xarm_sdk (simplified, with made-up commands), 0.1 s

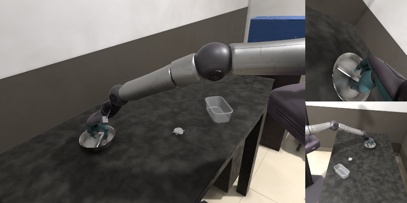R 298 762 31, 10 5 -99, 20 98 7, 18, tips 15 23 124, 15 68 126, 6 44 73, -10 41 65, -21 39 59. Camera -364 513 537, 88 1 -48, -4 -99 -9
arm.set_servo_cartesian([297.7, 761.7, 31.0, 175.8, 5.1, 167.8])
arm.set_gripper_position(160)
arm.move_thumb(15.3, 22.9, 124.4)
arm.move_index(15.1, 68.1, 125.6)
arm.move_middle(6.5, 43.6, 73.5)
arm.move_ring(-9.6, 40.7, 64.6)
arm.move_little(-21.1, 38.6, 59.2)

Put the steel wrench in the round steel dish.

arm.set_servo_cartesian([297.9, 761.1, 35.7, 175.8, 5.1, 167.8])
arm.set_gripper_position(144)
arm.move_thumb(15.3, 24.8, 125.5)
arm.move_index(15.1, 67.8, 125.5)
arm.move_middle(6.2, 43.2, 73.7)
arm.move_ring(-9.6, 39.7, 66.6)
arm.move_little(-20.9, 38.6, 59.2)
